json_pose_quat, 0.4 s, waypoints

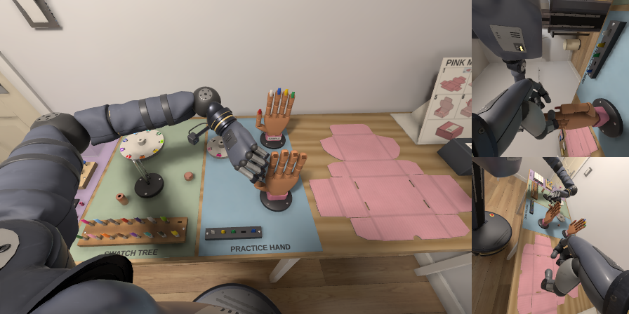R 440 -410 276, 0 0 -100, 8 100 0, 14, tips 17 26 106, 17 67 108, 7 44 74, -10 40 66, -21 39 59. L 417 50 157, 15 -78 -61, 93 32 -18, 7, tips 17 -31 106, 18 -63 108, 6 -43 74, -10 -40 66, -21 -39 59. Base. Head 19 50. Camera 123 25 551, 61 21 -77, 32 -95 0
{"right": {"position": [0.440, -0.410, 0.276], "rotation": [0.001, 0.042, 0.999, 0.002], "gripper": 0.014, "thumb": [0.017, 0.026, 0.106], "index": [0.017, 0.067, 0.108], "middle": [0.007, 0.044, 0.074], "ring": [-0.010, 0.040, 0.066], "little": [-0.021, 0.039, 0.059]}, "left": {"position": [0.417, 0.050, 0.157], "rotation": [0.307, 0.488, 0.753, -0.318], "gripper": 0.007, "thumb": [0.017, -0.031, 0.106], "index": [0.018, -0.063, 0.108], "middle": [0.006, -0.043, 0.074], "ring": [-0.010, -0.040, 0.066], "little": [-0.021, -0.039, 0.059]}, "base": [0.000, 0.000, 0.000], "head": [0.330, 0.872]}

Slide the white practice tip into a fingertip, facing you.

{"right": {"position": [0.441, -0.410, 0.276], "rotation": [0.002, 0.041, 0.999, 0.000], "thumb": [0.017, 0.027, 0.106], "middle": [0.007, 0.043, 0.073]}, "left": {"position": [0.398, 0.079, 0.160], "rotation": [0.285, 0.509, 0.767, -0.268], "thumb": [0.017, -0.030, 0.107], "middle": [0.006, -0.043, 0.073], "little": [-0.022, -0.039, 0.060]}, "base": [0.000, 0.000, 0.001], "head": [0.315, 0.876]}
